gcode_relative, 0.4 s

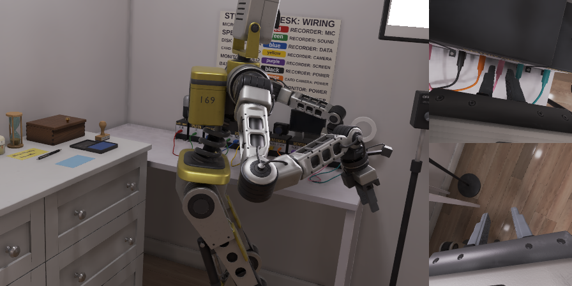R 383 -320 880, 46 8 -89, 17 -99 0, 41. L 500 403 805, 18 38 -91, 91 -42 0, 21. Base. Camera -117 -1500 1346, 5 96 -26, 100 -4 8

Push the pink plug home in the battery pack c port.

T2 G91 G1 X1.7 Y1.4 Z-9.5
